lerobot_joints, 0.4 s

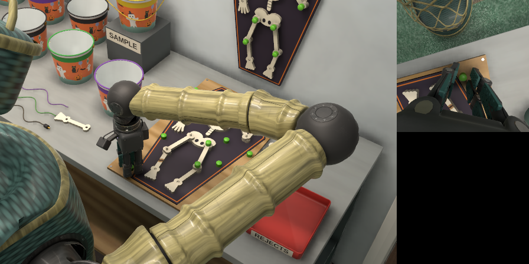R joints 104 13 76 125 95 74 132, 457 144 27, 0 0 -100, 38 92 0, 27. Torso joints 512. Camera -102 -589 1057, 53 48 -70, 70 -71 5
{"j1.pos": 103.6, "j2.pos": 13.0, "j3.pos": 75.8, "j4.pos": 124.5, "j5.pos": 94.7, "j6.pos": 73.5, "j7.pos": 131.9, "grip.pos": 24, "t1.pos": 511.7}

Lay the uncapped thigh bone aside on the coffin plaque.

{"j1.pos": 104.5, "j2.pos": 13.5, "j3.pos": 76.7, "j4.pos": 124.1, "j5.pos": 96.2, "j6.pos": 74.1, "j7.pos": 130.2, "grip.pos": 25, "t1.pos": 511.7}
